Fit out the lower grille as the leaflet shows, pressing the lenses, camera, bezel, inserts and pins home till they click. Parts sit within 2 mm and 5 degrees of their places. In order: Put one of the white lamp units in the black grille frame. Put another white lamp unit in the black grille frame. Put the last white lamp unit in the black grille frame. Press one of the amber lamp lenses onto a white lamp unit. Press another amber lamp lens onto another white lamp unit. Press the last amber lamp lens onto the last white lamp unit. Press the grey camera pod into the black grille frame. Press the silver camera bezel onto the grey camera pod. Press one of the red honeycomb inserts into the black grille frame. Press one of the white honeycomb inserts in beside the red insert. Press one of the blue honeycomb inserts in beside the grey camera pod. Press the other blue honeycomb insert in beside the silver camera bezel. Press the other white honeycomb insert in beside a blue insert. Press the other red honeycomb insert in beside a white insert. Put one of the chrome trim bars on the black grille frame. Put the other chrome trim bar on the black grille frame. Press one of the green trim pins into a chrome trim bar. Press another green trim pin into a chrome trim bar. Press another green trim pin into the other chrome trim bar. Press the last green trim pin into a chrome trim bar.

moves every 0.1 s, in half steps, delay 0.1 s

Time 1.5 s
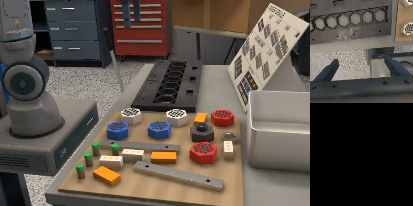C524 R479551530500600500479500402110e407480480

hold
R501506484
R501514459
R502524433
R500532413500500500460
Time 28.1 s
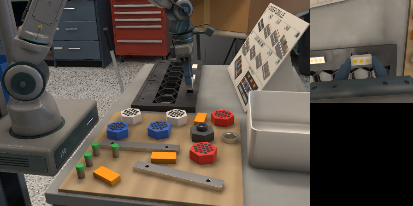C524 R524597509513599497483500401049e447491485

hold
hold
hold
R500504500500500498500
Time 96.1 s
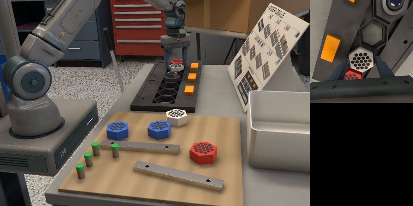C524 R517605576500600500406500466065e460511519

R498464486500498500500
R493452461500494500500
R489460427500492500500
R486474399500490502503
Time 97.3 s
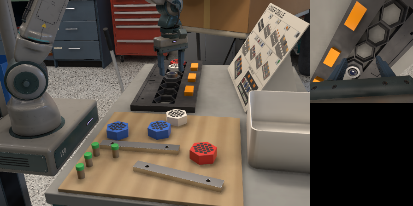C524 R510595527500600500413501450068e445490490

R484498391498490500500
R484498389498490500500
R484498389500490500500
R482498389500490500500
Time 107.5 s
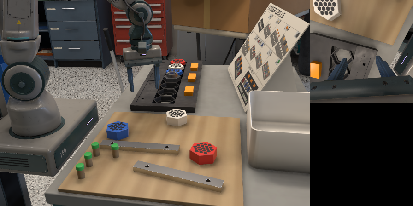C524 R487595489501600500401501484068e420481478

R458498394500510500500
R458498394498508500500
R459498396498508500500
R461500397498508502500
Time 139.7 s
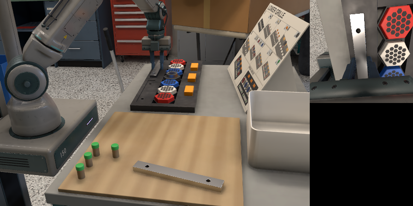C524 R498606576500600501598500483025e465508504

R500504500500500500510
hold
R500502500
hold
R499488496502504500500
R500464488502508500500
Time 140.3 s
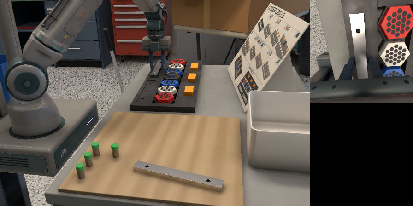C524 R498606576500600501598500483035e465508504

R501448463500514500500
R503454428500524502500
R505470402500530502503
R506486389500532500500
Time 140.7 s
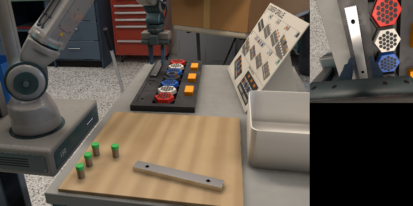C524 R498598568500600502596500472035e460501498

R506496389500532500500
R504498387500532500500
R504498387498532502500
R504498387498532502500
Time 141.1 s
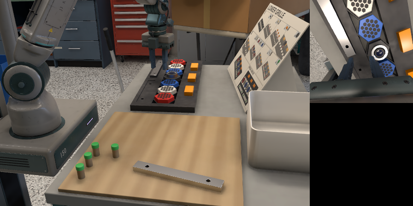C524 R499596545501600502587501451038e451493486

R506500387500532500500
R504500387500532500500
R504500387498532500500
R506500389498532500500
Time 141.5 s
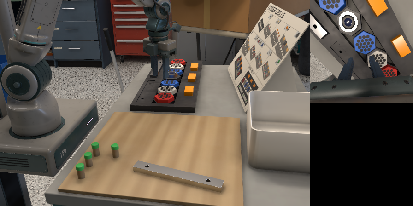C524 R500596521501600502573501431038e442488478

R504498387500532500500
R504498387500532500500
R504500387498532500500
R504500389498532502500
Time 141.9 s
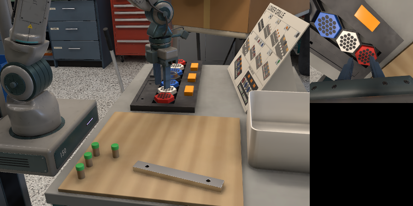C524 R502596497501600502555501416038e435485472

R504500389500532500500e492498469
R506500387500532500500e494500469
R504500386498532500500
R504500389498532500500
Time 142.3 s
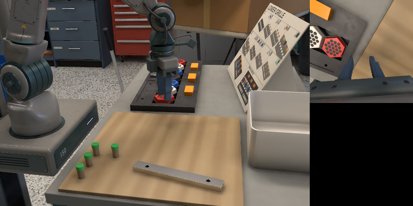C524 R503596474501600501533501406038e433485467

R504500389498532500500
R506500387500532500500
R506500387500532500500
R504500387498532500500
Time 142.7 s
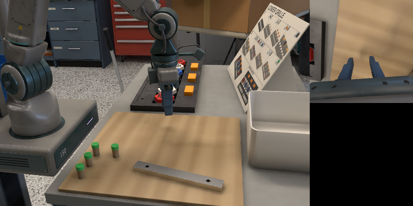C524 R504596450500600501511501401038e434486461

R504500389498532500500
R504500389498532500500
R504502387498532500500
R504502387498532500500
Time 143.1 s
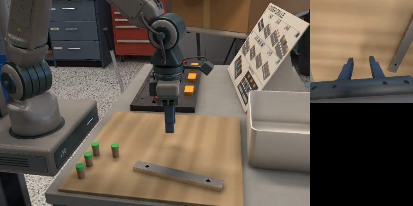C524 R506596427500600500487501401038e437489453

R505504391500530500500
R504510398500528500500
R503522418498524500500
R501532451498516500500
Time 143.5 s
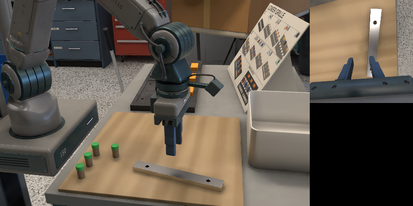C524 R507597406500600501468501405038e442494443

R501528482498508500500
hold
hold
R500500500
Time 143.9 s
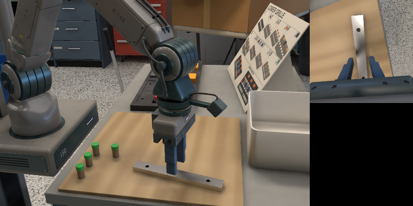C524 R507602397500600500458500409038e446498439

hold
R500506500
R500516502
R500526502
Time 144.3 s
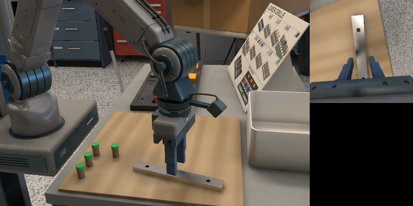C524 R507603397500600500458500409038e446498439

R502526500
R500518500500500498500
R500510500
R500504500
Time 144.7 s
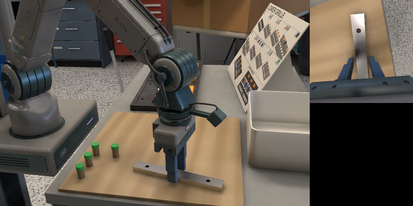C524 R507608397500600500458500409038e447499438

hold
R500500500500500500462
hold
hold
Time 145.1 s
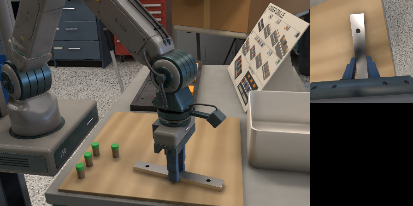C524 R507608397501600499458500409025e447499438

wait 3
R499474504500506500500
R498450513500514500500
R495436541500522500500
R490444571502526500500
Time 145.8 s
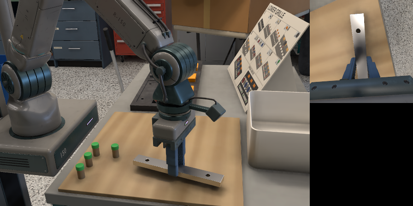C524 R507603398501600499454500411025e446497440

R487462594500530500500
R484482602500530500500
R483494607500530500500
R483498609502530500500
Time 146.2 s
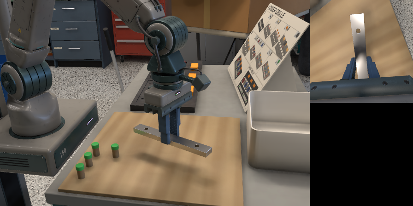C524 R504595416501600499436500423025e439490453

R483500609502530500500
R485500608502532500500
R485500608502532502500
R485498606502530502500
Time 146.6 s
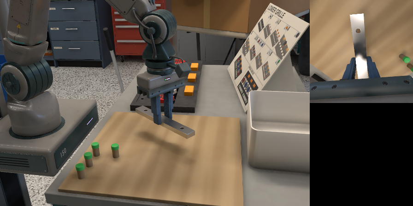C524 R501595439501600499421500439025e433485463

R485500606500530500500
R483500607500530500500
R483500609500530500500
R485498608502530500500
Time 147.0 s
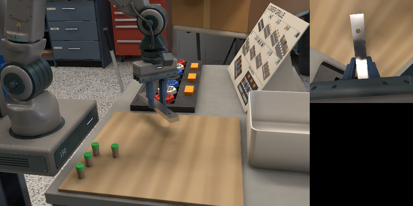C524 R497595461500600499409500458025e427483471

R485498606502532500500
R485500606502532500500
R485500608502530500500
R483500609500530502500
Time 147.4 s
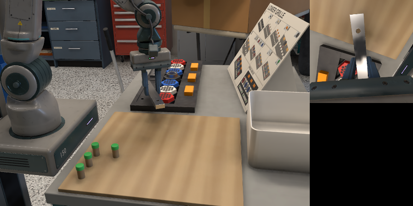C524 R493595484501600500402500480025e424482476

R483500607500532502500
R485504606502532500500
R486514600502530500500
R487528586500526500500e536510518
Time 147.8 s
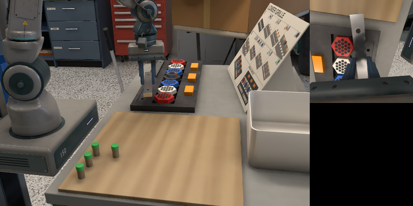C524 R490595507500600500400500502025e426483480

R494538554500518500500
R498536523502512500500
R499522504
hold
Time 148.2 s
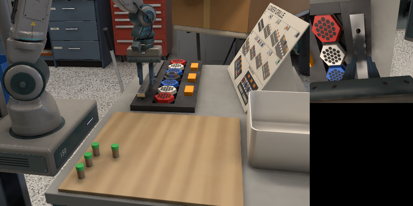C524 R488602519500600500401500516025e433485484

hold
R500500498
hold
R498504500498500498500
R498510500
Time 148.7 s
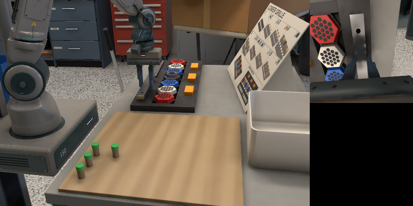C524 R488603519500600500401500517025e433485484

R498516500
R500518500
R500512500
R500510500
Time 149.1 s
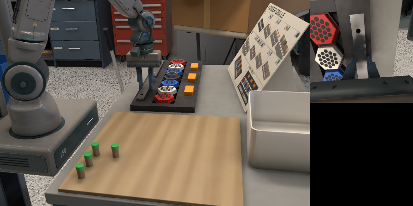C524 R487605519501600499401501517025e435485485

hold
hold
R500508500500500498510
R500508500500500498506
R504506499
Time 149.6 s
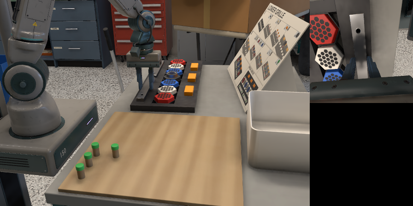C524 R487606519501600499402501517035e435485485

R508500499
hold
hold
R492498501
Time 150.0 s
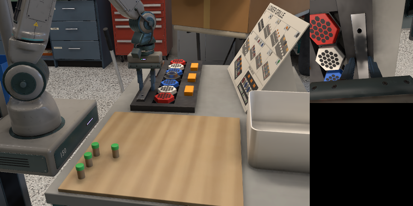C524 R488606519501600499401501517031e436486485

R484498503
hold
hold
R500502500
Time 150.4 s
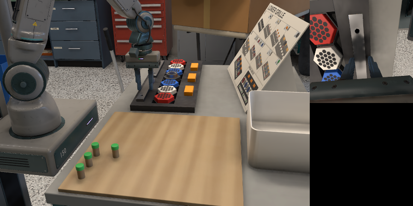C524 R487606520502600499402502517031e434485485

R504502499
hold
R504500499500500500469
hold
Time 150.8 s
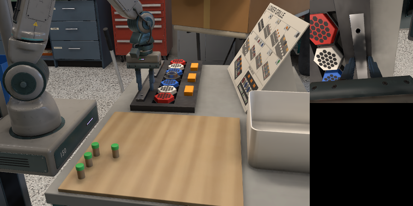C524 R487606520501600499401501517030e435486485

R500502500
hold
hold
R500502500500500500510
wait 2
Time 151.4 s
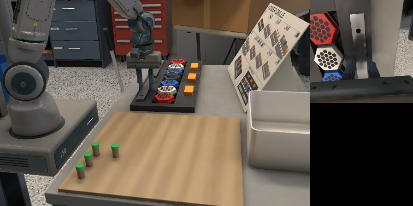C524 R487606520501600499401501517035e435486485

hold
R497488496500498500500
R496466489500494500500
R490452467500488500500
R482456436500480500500
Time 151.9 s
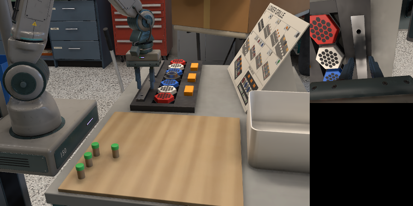C524 R487603519501600499401501515035e432485484

R474470411500474500495
R470482402500472500500
R470490400500470502500
R471494397498470502500
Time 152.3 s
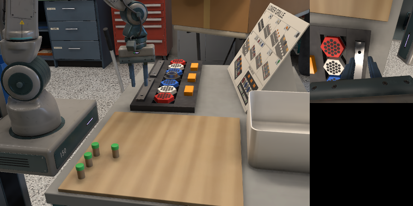C524 R482596502502600500400502498030e418481479

R477496396498470500500
R487496397500470500500
R493496396500470500500
R495496393498470500500
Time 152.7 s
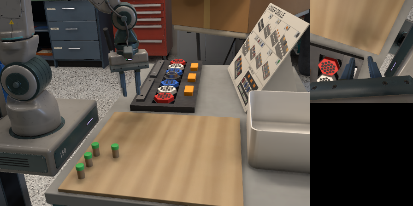C524 R478595480501600500403501477030e410480477

R487496395498470500500
R481496396498470502500
R471494397498470502500
R464494401498470500500
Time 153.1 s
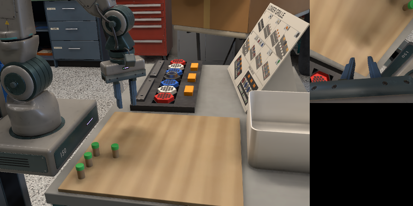C524 R476595458501600500410501456030e409480475

R456496404498470500500
R451496407498470500500
R451498409500472500500
R454502415500474500500
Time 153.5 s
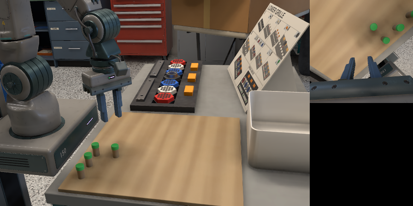C524 R467594438500600500422500438030e408480473

R465512431498478502500
R482522457498486502500
R494522481498492500500
R499512494
